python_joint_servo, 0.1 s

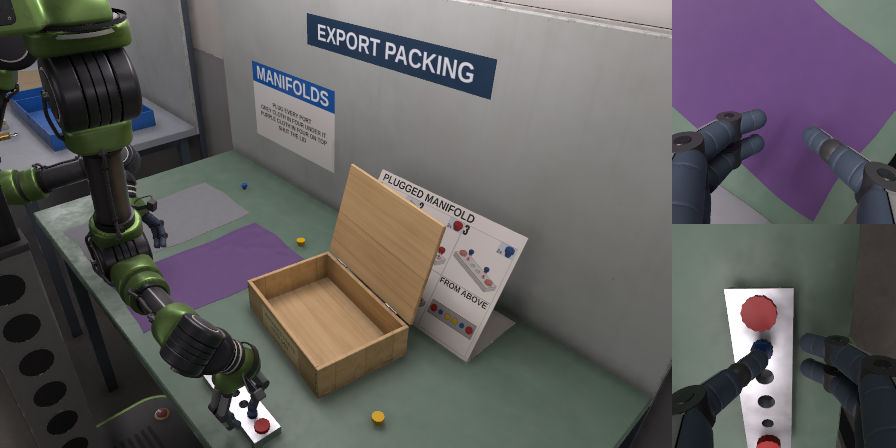R joints 94 -20 121 41 -102 92, 133 -466 50, 0 0 -100, -100 -4 0, 25, tips 0 -22 146, 12 21 147, -12 20 146. L joints -24 -36 137 42 -105 56, 214 59 105, 24 -28 -93, -86 -50 -7, 30, tips 0 24 146, 12 -22 146, -12 -23 147. Torso joints 693. Base. Camera -162 -1053 871, 56 63 -54, 75 -66 1
right.servo_j([1.644, -0.356, 2.105, 0.711, -1.775, 1.602])
right.gripper.move(0.025)
right.move_thumb(0.000, -0.022, 0.146)
right.move_index(0.012, 0.021, 0.147)
right.move_middle(-0.012, 0.020, 0.146)
left.servo_j([-0.422, -0.623, 2.390, 0.727, -1.836, 0.978])
left.gripper.move(0.030)
left.move_thumb(0.000, 0.024, 0.146)
left.move_index(0.012, -0.022, 0.146)
left.move_middle(-0.012, -0.023, 0.147)
torso.move(0.693)
base.move(0.000, 0.000, 0.000)

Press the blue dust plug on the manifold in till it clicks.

right.servo_j([1.663, -0.355, 2.062, 0.704, -1.757, 1.559])
right.gripper.move(0.026)
right.move_thumb(0.000, -0.022, 0.145)
right.move_index(0.012, 0.021, 0.146)
right.move_middle(-0.012, 0.021, 0.146)
left.servo_j([-0.425, -0.622, 2.390, 0.726, -1.835, 0.981])
left.move_index(0.012, -0.023, 0.146)
left.move_middle(-0.012, -0.023, 0.146)
